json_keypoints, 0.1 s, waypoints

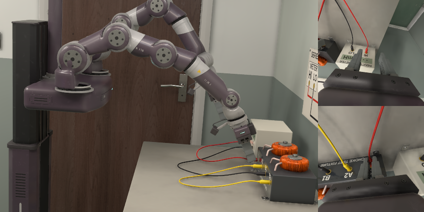R 674 -148 54, 42 0 -91, -2 100 -1, 11. L 583 90 148, 42 0 -91, -2 100 0, 50. Base. Camera 424 -1832 560, -5 98 -20, 100 6 6
{"right": {"points": [624.4, -148.6, 162.7, 674.8, -164.1, 53.8, 674.1, -132.8, 53.5]}, "left": {"points": [532.4, 90.0, 256.8, 582.2, 125.3, 147.7, 583.3, 55.6, 147.9]}, "base": [0.0, 0.0, 0.000]}

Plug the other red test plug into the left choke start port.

{"right": {"points": [635.7, -148.5, 163.2, 692.8, -158.1, 57.7, 692.4, -138.1, 57.5]}, "left": {"points": [535.6, 89.7, 254.3, 585.9, 125.2, 145.6, 586.9, 55.5, 145.6]}, "base": [0.5, 0.0, 0.001]}
